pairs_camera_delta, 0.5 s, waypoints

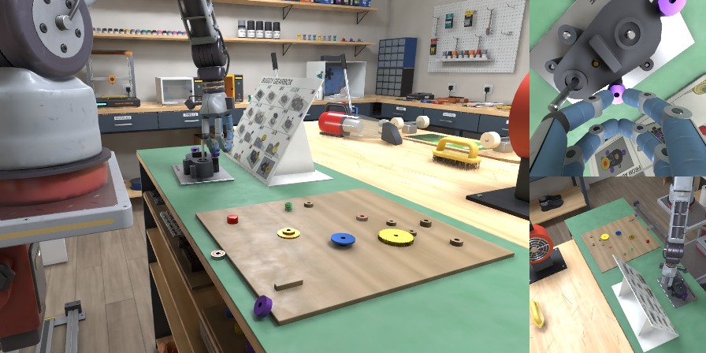R -123 -81 1064, 8 96 27, 31 -28 91, 8, tips 18 -12 147, 18 13 148, -18 5 145, -18 -5 145. Base. Camera 289, 0 -96 -27

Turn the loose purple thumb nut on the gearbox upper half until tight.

position x=+1 y=-4 z=+4 rotation rx=+0.1 ry=-20.8 rz=-5.8 grip=-8 thumb thumb_x=+0 thumb_y=-1 thumb_z=-1 index index_x=+0 index_y=-1 index_z=-2 middle middle_x=+0 middle_y=+7 middle_z=+1 ring ring_x=+0 ring_y=-7 ring_z=+1 | base forward=+0 left=+0 turn_left=+0.0
